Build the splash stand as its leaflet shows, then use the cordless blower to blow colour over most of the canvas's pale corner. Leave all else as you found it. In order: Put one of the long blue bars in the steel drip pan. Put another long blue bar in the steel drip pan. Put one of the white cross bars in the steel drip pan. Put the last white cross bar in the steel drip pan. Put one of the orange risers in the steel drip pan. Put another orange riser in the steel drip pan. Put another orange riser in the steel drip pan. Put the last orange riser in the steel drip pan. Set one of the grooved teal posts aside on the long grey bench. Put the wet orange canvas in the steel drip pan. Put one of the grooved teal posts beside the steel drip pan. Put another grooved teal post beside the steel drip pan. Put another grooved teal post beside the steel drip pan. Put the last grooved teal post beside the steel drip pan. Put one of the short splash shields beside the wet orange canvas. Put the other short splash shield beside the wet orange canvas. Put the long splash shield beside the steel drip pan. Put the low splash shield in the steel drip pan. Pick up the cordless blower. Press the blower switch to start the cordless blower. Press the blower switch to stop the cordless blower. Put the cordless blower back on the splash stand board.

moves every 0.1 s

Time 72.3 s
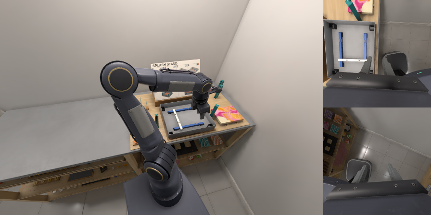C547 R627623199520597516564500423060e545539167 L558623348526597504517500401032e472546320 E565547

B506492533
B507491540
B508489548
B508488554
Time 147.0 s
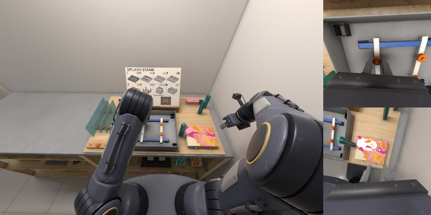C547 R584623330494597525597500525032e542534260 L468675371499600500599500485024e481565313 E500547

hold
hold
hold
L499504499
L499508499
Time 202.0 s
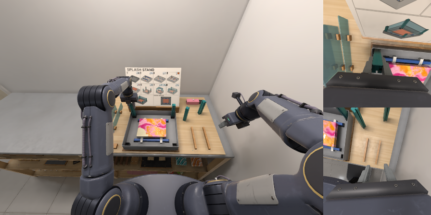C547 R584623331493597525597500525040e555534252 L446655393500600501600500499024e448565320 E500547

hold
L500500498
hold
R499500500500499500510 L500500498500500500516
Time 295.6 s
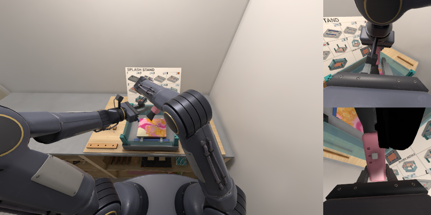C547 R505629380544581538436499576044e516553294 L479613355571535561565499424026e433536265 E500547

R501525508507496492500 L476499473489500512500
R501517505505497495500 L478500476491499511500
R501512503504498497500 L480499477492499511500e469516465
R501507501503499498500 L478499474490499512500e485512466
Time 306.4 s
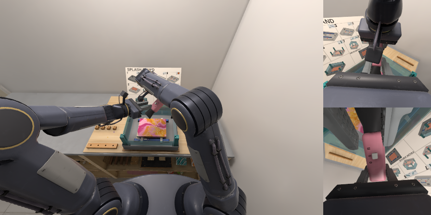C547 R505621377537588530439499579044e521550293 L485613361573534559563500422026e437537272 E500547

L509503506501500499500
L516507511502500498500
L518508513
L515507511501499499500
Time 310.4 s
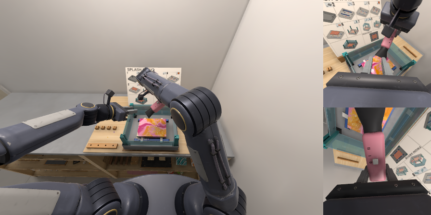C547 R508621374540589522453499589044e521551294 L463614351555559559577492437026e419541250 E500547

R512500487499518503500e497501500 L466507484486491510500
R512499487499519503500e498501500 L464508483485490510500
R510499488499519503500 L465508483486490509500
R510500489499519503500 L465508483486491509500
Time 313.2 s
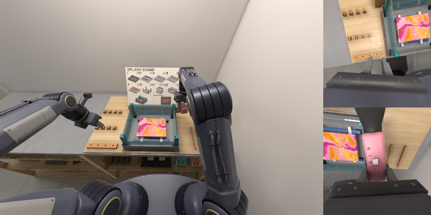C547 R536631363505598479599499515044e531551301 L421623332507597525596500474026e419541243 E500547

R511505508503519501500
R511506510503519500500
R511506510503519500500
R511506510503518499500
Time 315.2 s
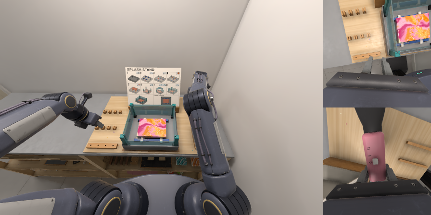C547 R559649396497600498533499406044e536575325 L421623332507597525596500474026e419541242 E500547

R511510518502518497500
R509511516502518498500
R509513514501518498500
R509522515501514498500
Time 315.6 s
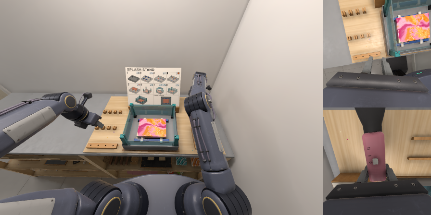C547 R563655404501600499503499400044e540584330 L421623332507597525596500474026e419541242 E500547

R509531516501508498500
R506540511501504499500
R503540503
R501532499e498520506
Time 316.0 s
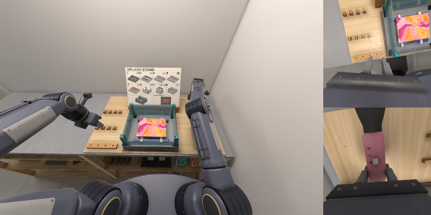C547 R566669409502600500495500400044e543596335 L420623332507597525596500474026e419541242 E500547

R501523498
R500518499
R500513499
R500508499
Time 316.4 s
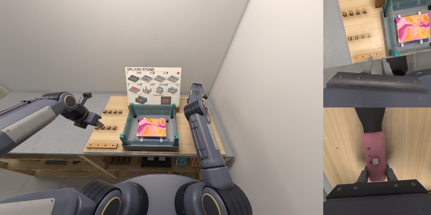C547 R566680409502600500495500400044e543601336 L421622332507597525596500474026e419541242 E500547

R500503499
hold
hold
hold
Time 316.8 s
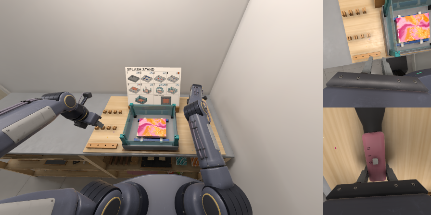C547 R566681409502600500495501400044e543601336 L421622332507597525596500474026e419541242 E500547

hold
hold
L500499499
hold
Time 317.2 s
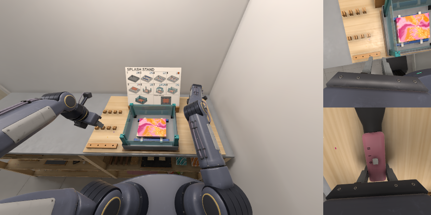C547 R566681409502600500495501400044e543601336 L421622332507597525596500474026e419541242 E500547

hold
L500500499
hold
R500499499499500500519
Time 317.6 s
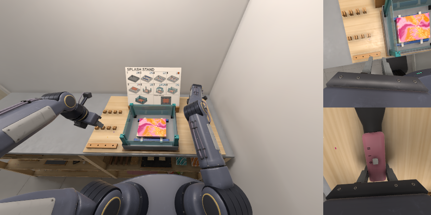C547 R566681409502600500495501400044e543601336 L420622332507597525596500474026e419541242 E500547

hold
hold
hold
hold
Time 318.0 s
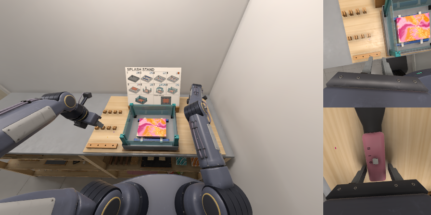C547 R566681409502600500495500400063e543602336 L420622332507597525596500474026e419541242 E500547

hold
R502500498
R511500498501499500500
R520500498501498501500
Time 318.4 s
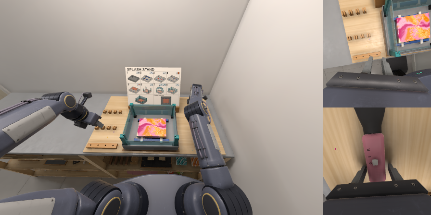C547 R567681409502600500496500400063e544602336 L420622332507597525596500474026e419541242 E500547

R523501500500498502500
R519501504
R512500508502499501500
R506499513505500500500
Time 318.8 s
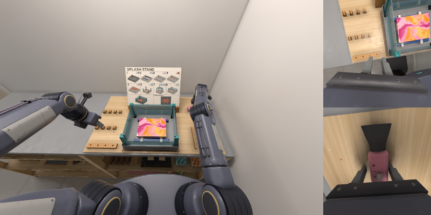C547 R575681411500600501498501400063e551605337 L420622332507597525596500474026e419541242 E500547

R502497520509500500500
R500496525513500500500
R501495529515500500500
R501494530516500499500
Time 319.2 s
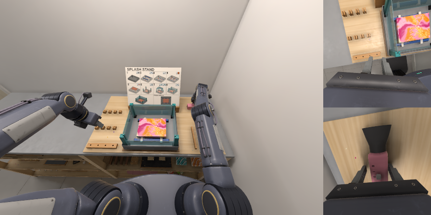C547 R575681419500599514498514401063e553606337 L420622332507597525596500474026e419541242 E500547

R501494527515500499500
R500494525514500500500
R501496521511500500500
R501497515508500500500
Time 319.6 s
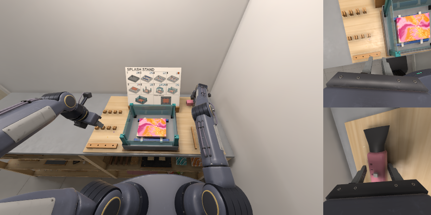C547 R576678432501594535498535406063e554606338 L420622332507597525596500474026e419541242 E500547

R501498508505500500500
hold
hold
hold
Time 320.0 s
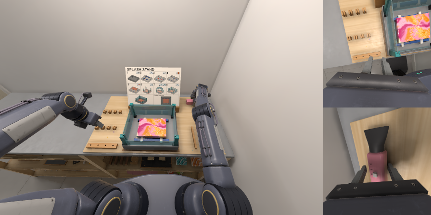C547 R576678434501592539498539408063e554607337 L420622332507597525596500474026e419541242 E500547

hold
hold
R499499498
hold
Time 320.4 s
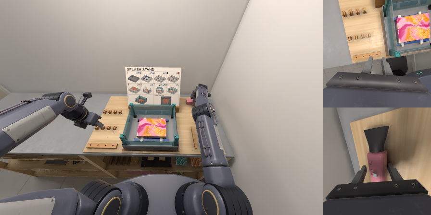C547 R576678434501592539498539408063e554606337 L420622332507597525596500474026e419541242 E500547

hold
hold
R500491493
R500481486e485472494
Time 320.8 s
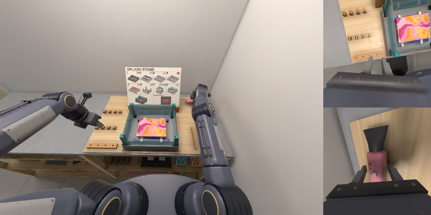C547 R576678433501592539498539408063e553604337 L420622332507597525596500474026e419541242 E500547

R499467481e482461491 L500499498
R500459477e483456487
R500456470e483451481
R500460463
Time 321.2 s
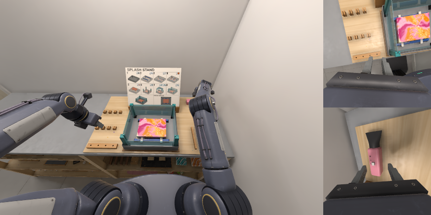C547 R575663424501592539498539408063e545586332 L420623332507597525596500474026e419541242 E500547

R500465456
R500470451
R500474450
R500476454
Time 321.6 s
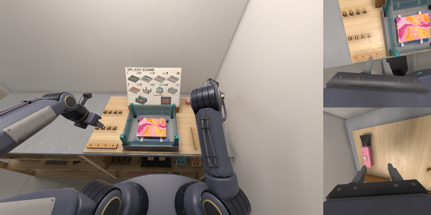C547 R575649405501592539498539408063e540564318 L420623332507597525596500474026e419541243 E500547

R501480462
R500485471
R501492485
hold
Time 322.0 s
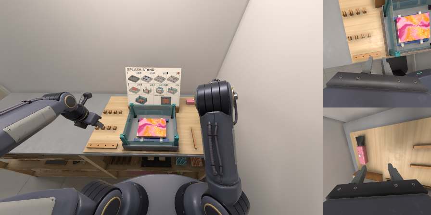C547 R575643393501592539498539408063e539555309 L420623332507597525596500474026e419541243 E500547

R501499499
hold
hold
hold
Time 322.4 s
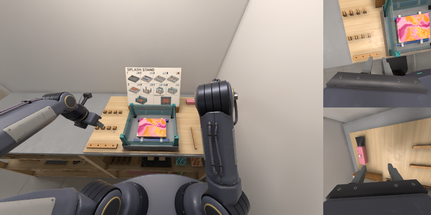C547 R575643393501592539498539408063e539555308 L420623332507597525596500474026e419541243 E500547

hold
hold
hold
hold
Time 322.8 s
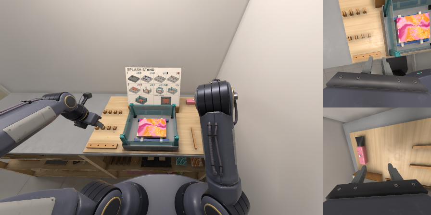C547 R575643393501592539498539408063e539555308 L420623332507597525596500474026e419541243 E500547

hold
hold
hold
hold
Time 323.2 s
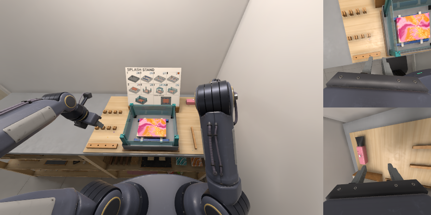C547 R575643393501592539498539408063e539555308 L420623332507597525596500474026e419541243 E500547

hold
hold
hold
hold
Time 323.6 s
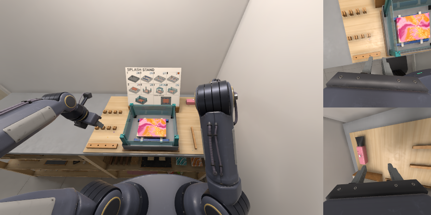C547 R575643393501592539498539408063e539555308 L420623332507597525596500474026e419541243 E500547

hold
hold
hold
hold
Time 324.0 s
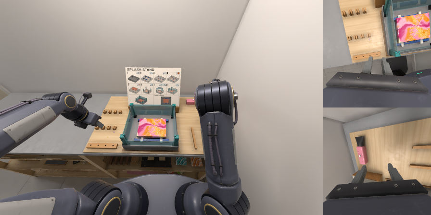C547 R575643393501592539498539408063e539555308 L420623332507597525596500474026e419541243 E500547

done
